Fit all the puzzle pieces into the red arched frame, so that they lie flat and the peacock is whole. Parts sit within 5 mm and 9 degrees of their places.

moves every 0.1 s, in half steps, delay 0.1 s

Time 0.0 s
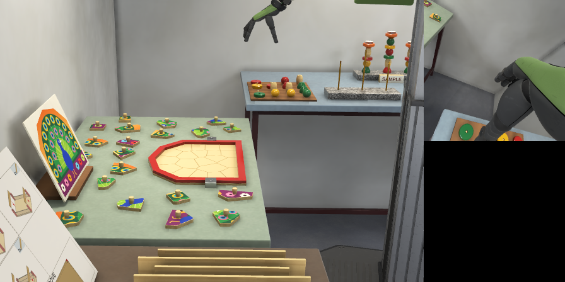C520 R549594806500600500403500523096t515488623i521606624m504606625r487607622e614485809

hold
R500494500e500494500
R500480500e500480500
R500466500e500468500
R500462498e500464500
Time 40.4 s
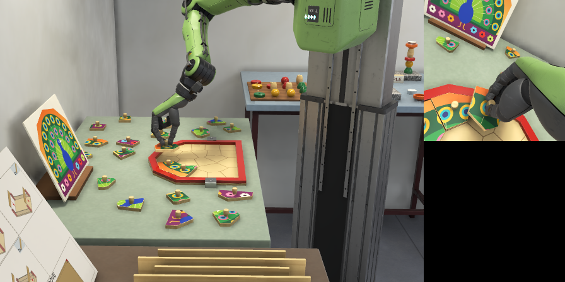C520 R469639636504599485400505508004t515536625i524557625m507554625r490542558e492554706

R502520501503498499500
R501512498503498499500t499505498i499496499m499498499
Rr500500501
hold
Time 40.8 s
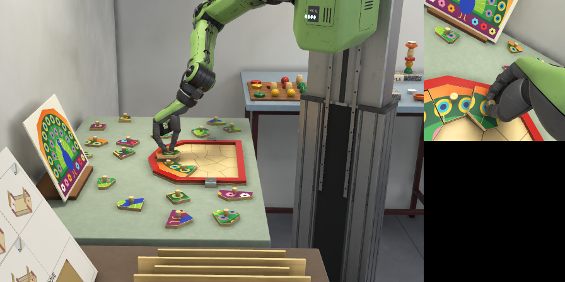C520 R470644636505599487400506507004t515536625i524557625m507555626r490542558e500561707

Rm500498499
hold
R500502500508498502500
R500506500514496502500
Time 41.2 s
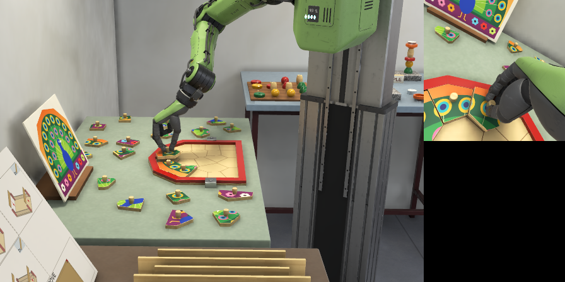C520 R470644636505599487400506507005t514536624i524557626m506555626r490542559e500562707

R500508500511496501500
R500508500
R498508499
R497508497
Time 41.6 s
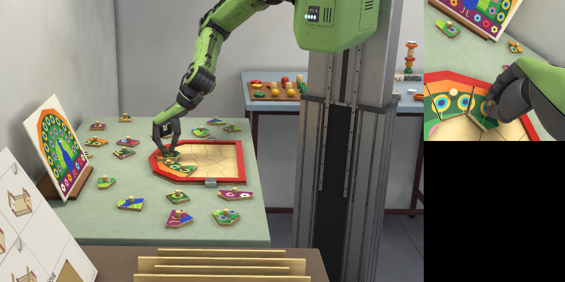C520 R470646637504600494400505505005t514536624i524557626m506555626r490542559e504568707

R497508497
R498506499
R500504500
hold
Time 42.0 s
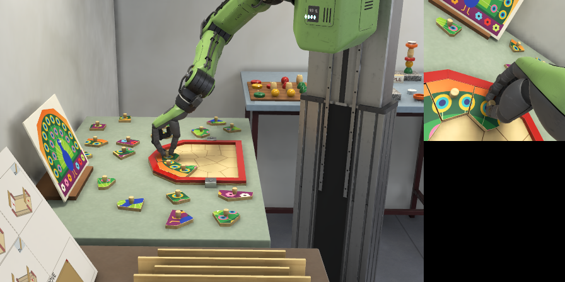C520 R469648636505600494400505505005t514536624i524557626m506555626r490542559e506570706

hold
hold
R500502500t501503499i499498499m500499499
R500502500500500500500t500501500i500499500m500499500
Rt500499500i500501500m500501500
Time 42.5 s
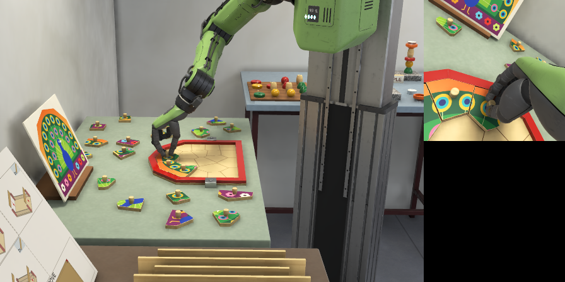C520 R469648636505600494400505505005t515536624i524557625m506555626r490542559e506570706

Rt500497500i500503500m500503500
R498496499502498501500t500496500i500504500m500505500
R491488500505492502500t500493500i500508500m500510500r500499501
R479472503514482508500t500488500i500513500m500515500r500499504
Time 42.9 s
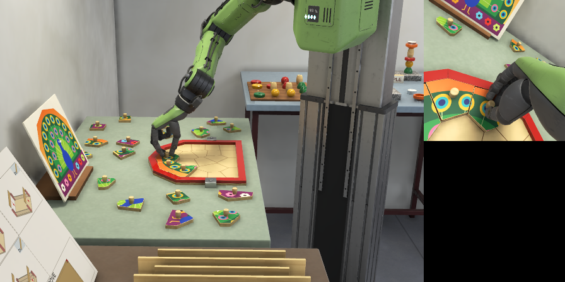C520 R469647636504600495400505504012t514532624i524560626m506558626r490542559e506570706

R463460503518472513500t500491500r500499505
R434460494517462516500i500506500r500499505
R406466485512456517500m500502500
R388488486499462511500r500500502
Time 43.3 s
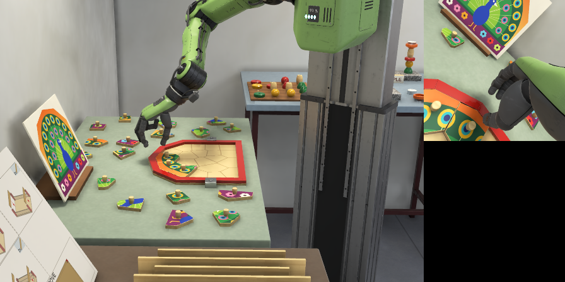C520 R457640637494600506402495481034t514522624i524572626m506572625r490540564e494559704

R381508492488472501500
R380518511482484496500t501500500r500500501
R386516534479492493500
R394514559480498491500
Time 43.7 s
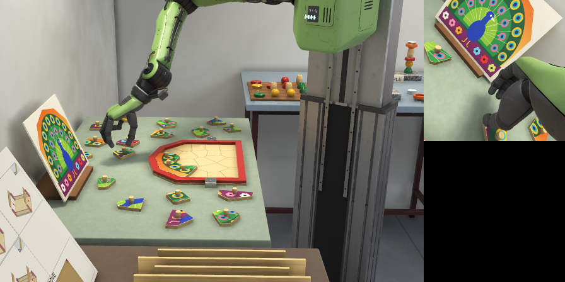C520 R432641637493600497407492463035t515522624i524572626m506572625r490540566e479543697

R403508583484500491500
R417502600490500493500
R431498612
R448498619502500501500
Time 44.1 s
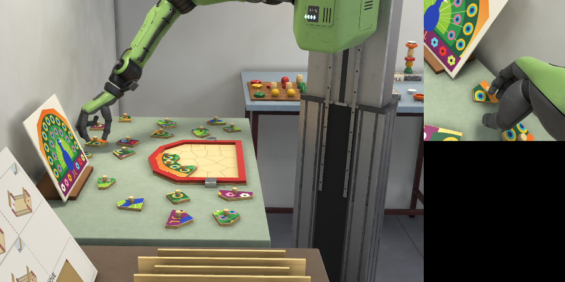C520 R412642655499599487407494463035t515522624i524572626m506572625r490540566e477542696

R462496626510500502500
R473496626515500505500
R482498626521498507500
R490498623527494508500
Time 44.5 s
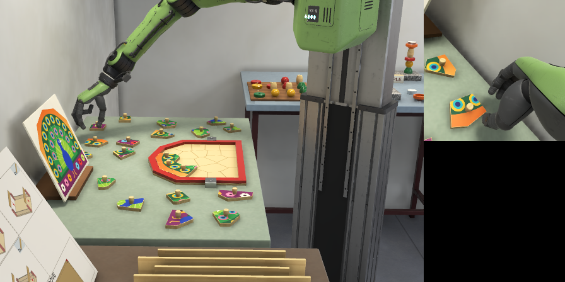C520 R405642683497600494407495462035t515522624i524572626m506572625r490540566e480545698

R496496619531494510500
R501498599529494509500
R503498576523494506500
R501498547516496503500
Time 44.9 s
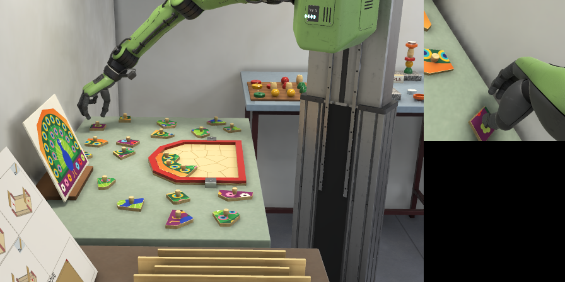C520 R404641707490599514410497457035t515522624i524572626m506572625r490540566e483547700

R500498524510500502500
hold
R500500500502500501500
hold
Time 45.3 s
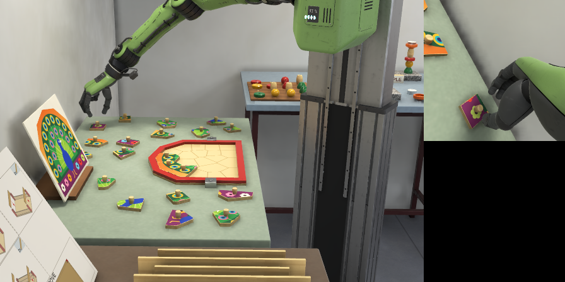C520 R404641712489597520410499456035t515522624i524572626m506572625r490540566e483547701

hold
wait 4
R502512501500500504500t500505500i500494500m500495500
R504524502500500509500
R505530502499502511500t500505500i500494500m500495500
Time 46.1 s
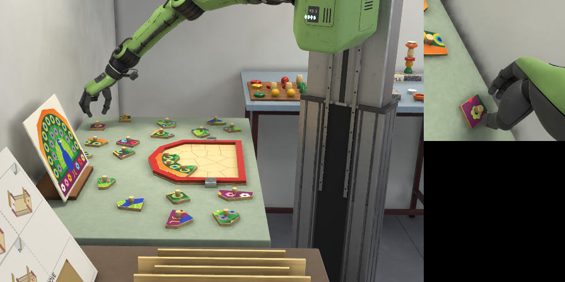C520 R404642712487597520410498456033t515523624i524571626m506571626r490540566e484549701

R504528502499502511500t500504500i500494500m500495500
R503524499t500504500i500494500m500495500
R501518498499500506500t500504500i500494500m500495500
R501510498500500504500t500504500i500494500m500494500
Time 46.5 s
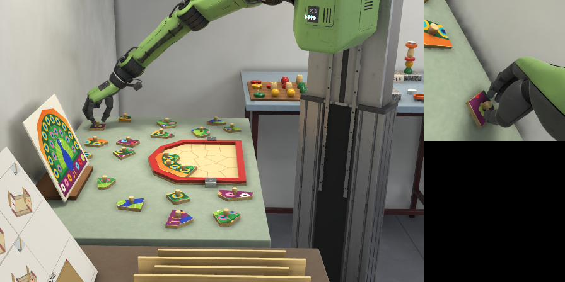C520 R404648712481596520410492457019t515529624i524562626m506564626r490540566e488557701

R502506501t500505500i500494500m500494500
Rt499505500i500493500m500494500
R500500500t499505500i500493500m500494500
Rt499500500m500497500
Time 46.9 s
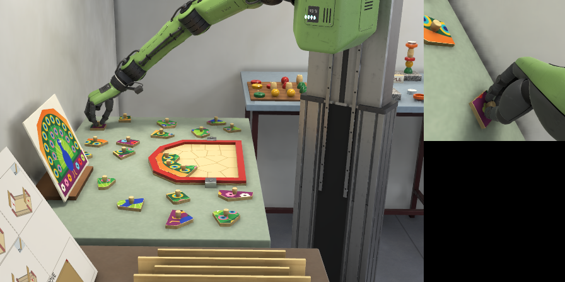C520 R404649712480596520410490457007t515534625i524555626m506557626r490540566e489559700

Rt501505498i499497498m500498498r500500499
Rt501509497i498497498m500497497r500500497
Ri499499499
R499496502498498499500t501509498i499496499m500495499r500500497
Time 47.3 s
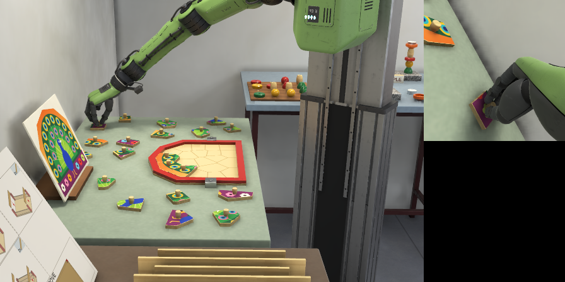C520 R404649712479596520410490457005t515534624i524552626m506556625r490540565e489559700

R499488502496494498500r500500497
R497472501493488497500m500495498
R498456495485480493500r500500497
R500444462476470489500
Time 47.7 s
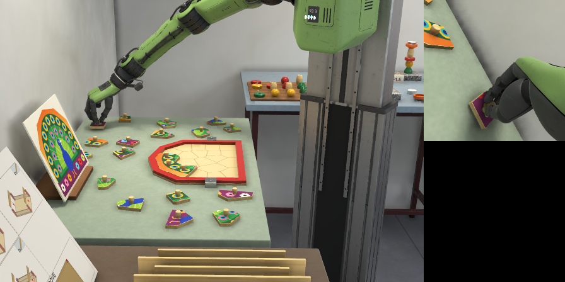C520 R404647712480597517412490453004t515535625i524552626m506556626r490540561e488558700

R503440427471464487500
R510450397469462486500r500501498
R518466379468464488500
R526480371470468489500
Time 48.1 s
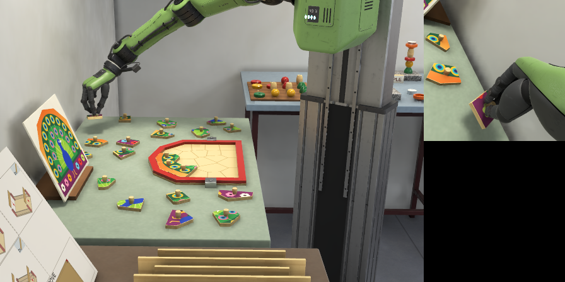C520 R405635698487599493425486435004t515535625i524552626m507556625r490541559e483552699

R532490372474470490500
R540496373477470492500
R547500374478472494500
R553502379479476497500
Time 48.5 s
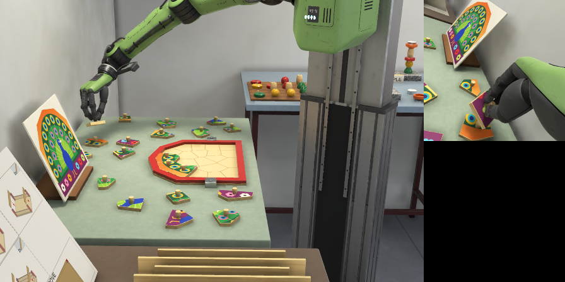C520 R412633670499596472440477423004t515535625i524552626m507556625r490541557e481550698

R560504382479476497500
R569506387482478501500
R575508389484480501500
R581508394485482504500
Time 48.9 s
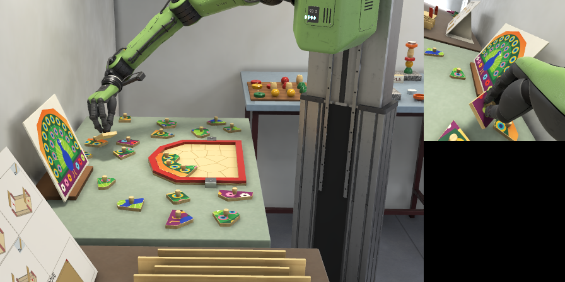C520 R425634643506591460454466418004t515535625i524552626m507556625r490541557e482552698

R588508399486484507500
R596506405487486509500
R602504412489488510500
R609502420492490514500
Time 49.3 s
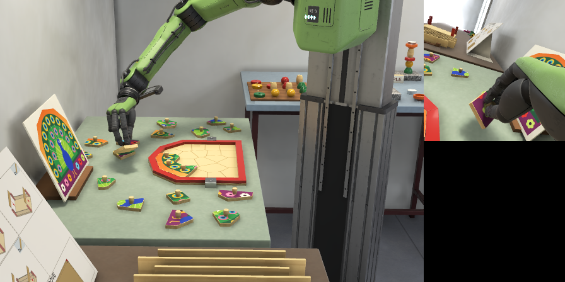C520 R443635621507587451467456417004t515535625i524552626m507556625r490541557e487557699

R615500427494492517500
R622500439500496520500
R630498452505500522500
R633498473513502526500
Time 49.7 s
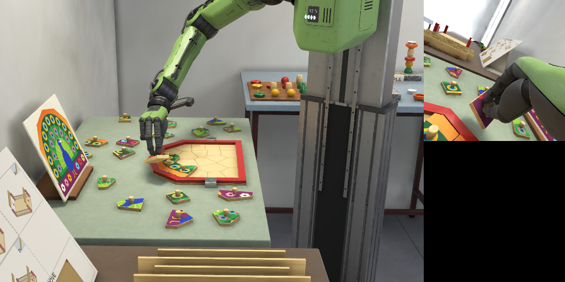C520 R468636605500586448477450417004t515535625i524552626m507556625r490541557e496565703

R631498496522504528500t502509497r500501500
R623502523531504528500
R610504544539504525500
R586504552540502518500
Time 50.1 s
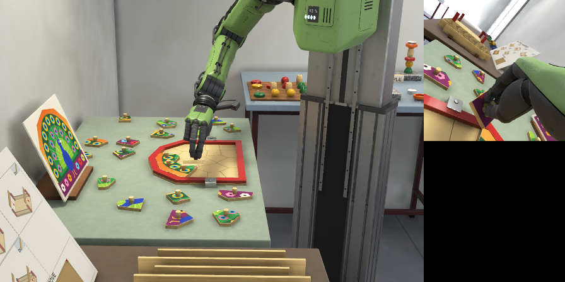C520 R495636604480591463484459410004t516535624i524552626m507556625r490542557e520574710

R563504551535498510500
R536504536523498504500
R518504519511498501500
R505502509
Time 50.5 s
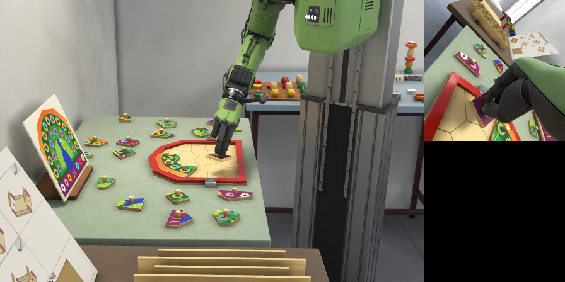C520 R509637614471595485486481403004t516535624i524553626m506556625r490542557e541574713

R501500503
hold
hold
R500500500502500501500
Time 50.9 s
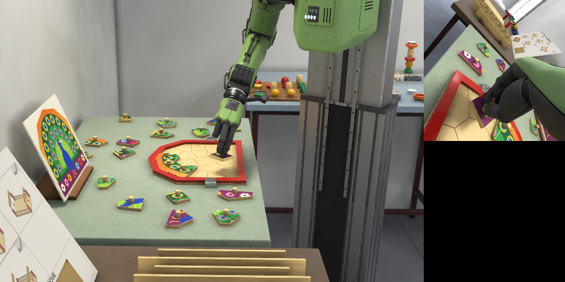C520 R510637615471595486487482403004t516535624i524553626m506556625r490542557e541573713

hold
R500492500e503492499
R500478500t500508498e500478500
R500464500e500464500
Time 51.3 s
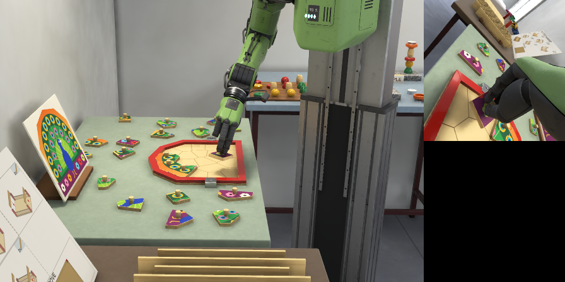C520 R510636615471595487487483402004t516535624i524553626m506556625r490542557e542573713

R500454500e495456502
R500444500e489450504
R500444500e489452504
R500452500e497454501
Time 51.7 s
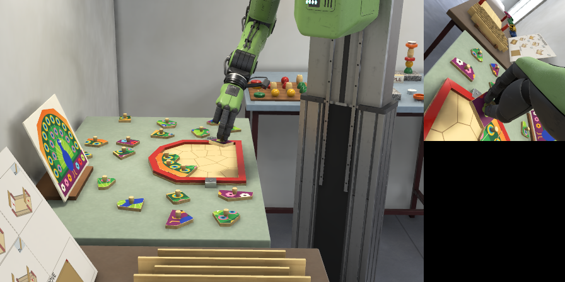C520 R510625615471595487487483402004t516535625i524552626m506556625r490542557e540564713

R499454502e500456500
R501454503e500456500
R500454500e500456500
R499454502e500456500
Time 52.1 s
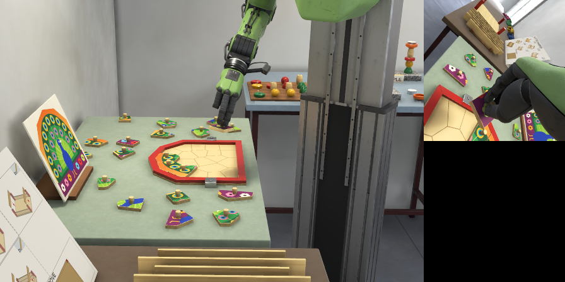C520 R510615615471595487487483402004t516535625i524552626m506556625r490542557e540554714

R499458502e503456499
R501470503e512462497
R502484501e512480499
R501494498
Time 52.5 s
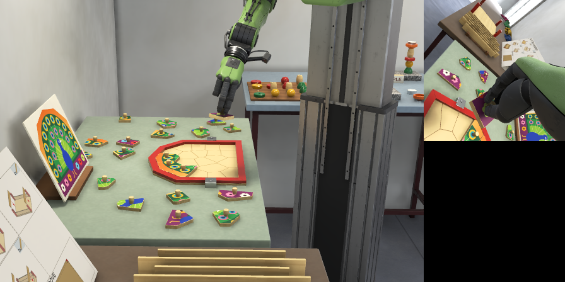C520 R510608615471595487487483402004t516535625i524552626m506556625r490542557e541544713

hold
hold
hold
hold
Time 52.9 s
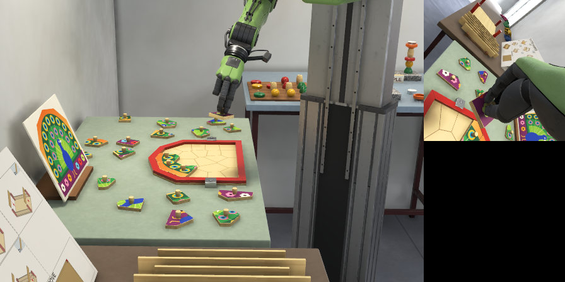C520 R509607615471595487487483402004t516535625i524552626m506556625r490542557e542544713

B500500496
R500500500 B500500486
Rt499509498i499497499m499496499 B500500472
B500500459
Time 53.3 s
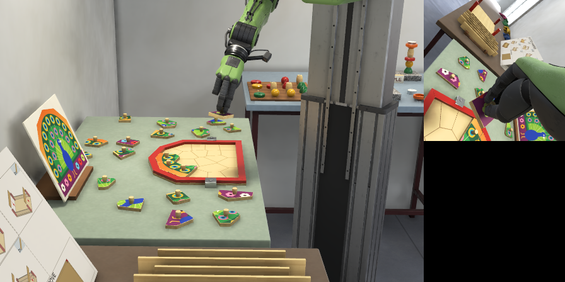C520 R509607617471595488484483403004t516535625i524552626m506556625r490542557e543544714

B500500448
B500500439
B500500432
B500500427
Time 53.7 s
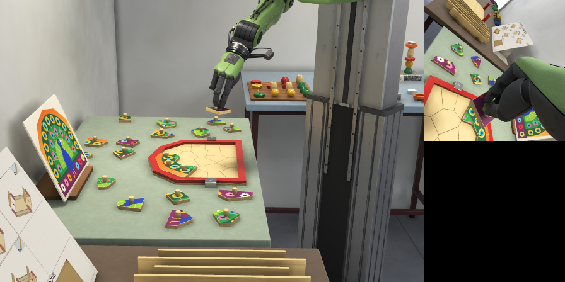C520 R508607630469595493469483407003t515536625i524553626m506556626r490542557e555544719

B500500424
B500500423
B500500425
B500500431
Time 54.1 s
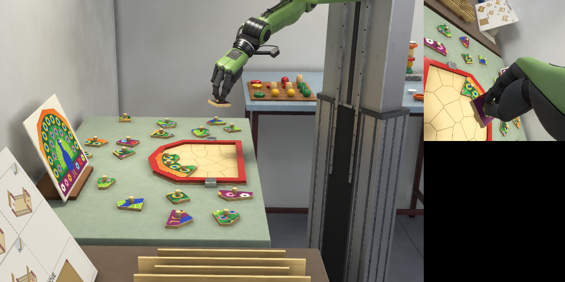C520 R509607648468595500448483416003t515536625i524553626m506556626r490542557e576544724

B500500437
B499500446
B499500456
B500500468
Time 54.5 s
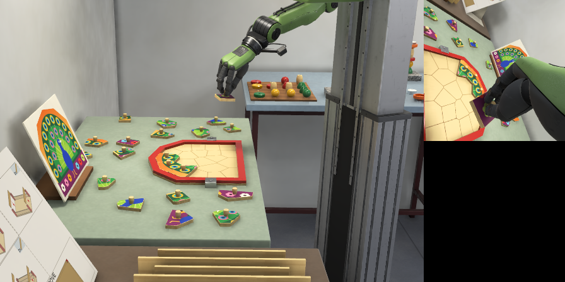C520 R513607661469595506434483427003t515536625i524553626m506556626r490542557e594544725

B500500481
hold
hold
R500508498500504500500 B500500500
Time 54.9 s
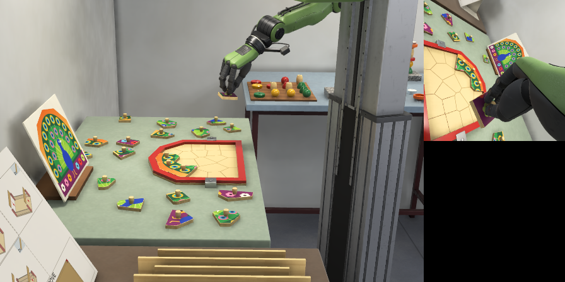C520 R515607665469595507431483430003t515536625i524553626m506556626r490542557e600544724

R500520498498510498500
R500544498497518497500
R497570497499522494500
R496594493504522491500
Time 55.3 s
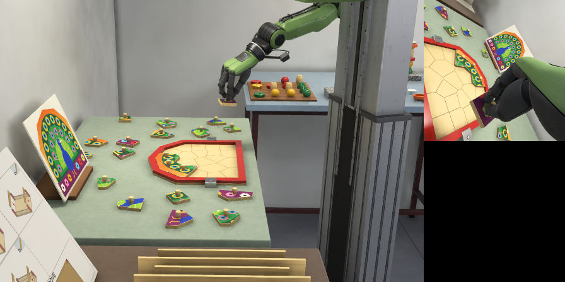C520 R515614665471595509424483437003t515536625i524553626m506556626r490542557e604548717

R495602489506516489500
R496592491506510490500
R497576497505504493500
R500554500
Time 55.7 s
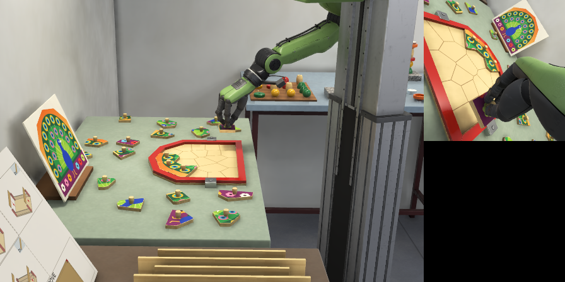C520 R514635663479597515417491445003t515536625i524553626m506556626r490542557e605560698

R500538500
R502526500502500500500
R500518500m500494497
R500508500
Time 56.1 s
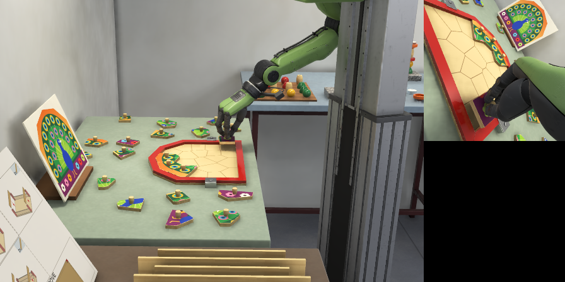C520 R514643663480597517417492445003t515536625i524553626m506556626r490542557e603563694

hold
hold
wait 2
R500500500
hold
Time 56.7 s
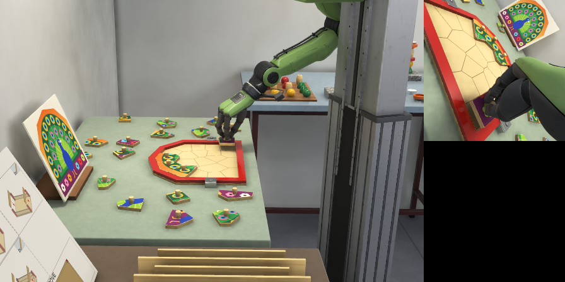C520 R514644663480597517417492445003t515536625i524553626m506556626r490542557e603564694

R500500502
hold
hold
R502504500
R502506500502500498500
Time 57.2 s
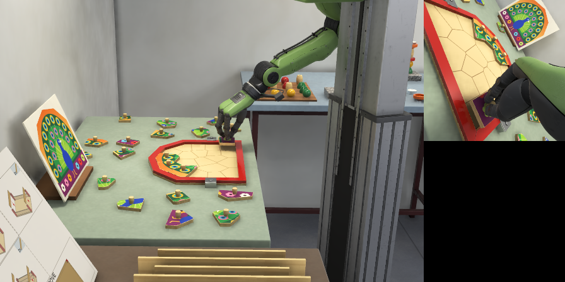C520 R514644664480597517417492445003t515536625i524553626m506556626r490542557e603564694

R500508498
R500508498
R500510500
R500510502
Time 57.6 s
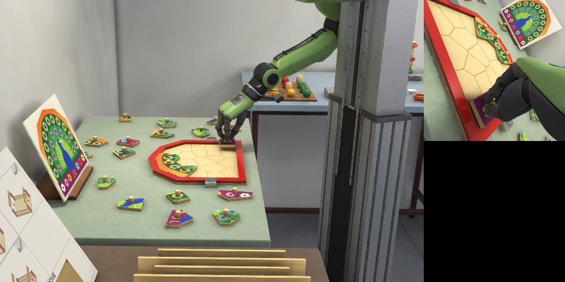C520 R515645663481597517417494445003t515536625i524553626m506556626r490542557e602564693

R500508502
R500506502
R500506502
R500506502
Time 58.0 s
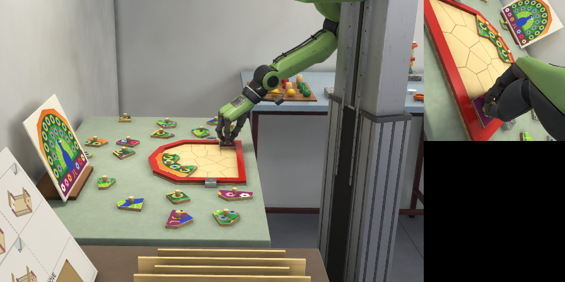C520 R515647664481597517417494445003t515536625i524553626m506556626r490542557e602565693

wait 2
Rt499506498i499498499m500496498
R500502500t500502499i500499499m500499499
Rt500499500i500501500m500501500
R500500500t500498500i500502500m500502500
R500490500t500497500i500504500m500503500
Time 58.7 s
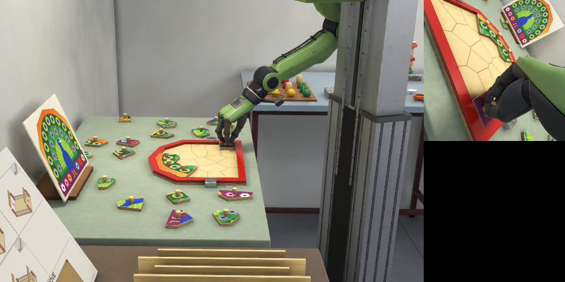C520 R515648664481597517417494445005t515535625i525553626m506557626r490542557e601565693

R500480500t500496500i500505500m500504500
R498472502500500498500t500490500i500515500m500511500r500499504
R493468506499504496500t500488500i499516500m500513500r500499505
R485476514497512488500t500491500r500499506
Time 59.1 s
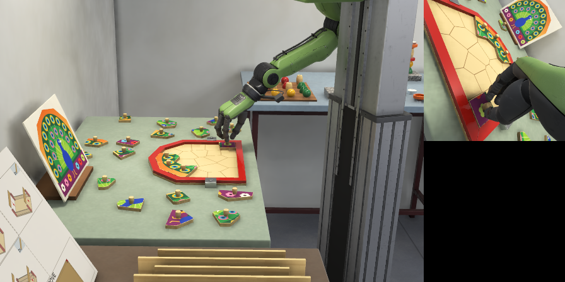C520 R515644664482597517417494445016t515530625i524560626m506562626r490542558e602564695

R473488525498520482500m501504499r500499505
R459496538497534476500i500501500
R451498546498546472500
R450498550500554471500
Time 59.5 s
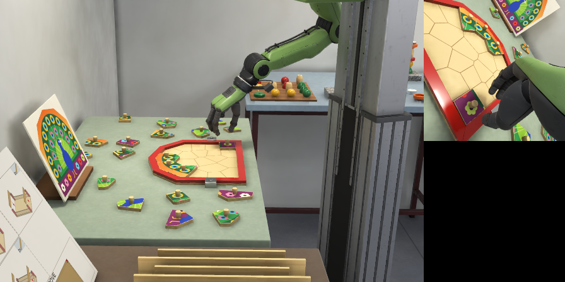C520 R510641669497599517409504459035t515522625i523572626m506572625r490540565e595565700

R450498552501560475500
R452500550502562479500
R454500549504564483500
R456498549505566485500
